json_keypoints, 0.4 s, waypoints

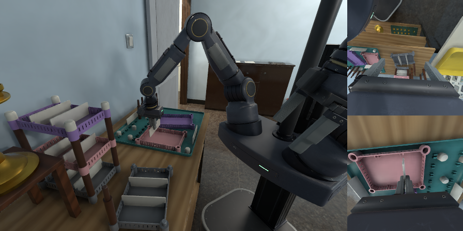R 420 -402 849, -10 -10 -99, 70 -71 0, 3. L 337 157 1103, 29 -29 -91, 71 70 0, 110. Base. Camera 683 299 1273, -43 -79 -43, -88 48 0
{"right": {"points": [432.4, -390.2, 967.3, 411.8, -394.2, 848.6, 427.7, -410.5, 848.6]}, "left": {"points": [302.4, 192.3, 1212.9, 383.0, 202.9, 1103.3, 290.5, 111.5, 1103.6]}, "base": [0.0, 0.0, 0.000]}

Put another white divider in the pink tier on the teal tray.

{"right": {"points": [435.5, -383.5, 958.1, 416.1, -387.9, 839.3, 430.1, -402.2, 839.2]}, "left": {"points": [302.3, 192.2, 1213.0, 382.9, 202.8, 1103.4, 290.5, 111.4, 1103.6]}, "base": [0.0, 0.1, 0.001]}
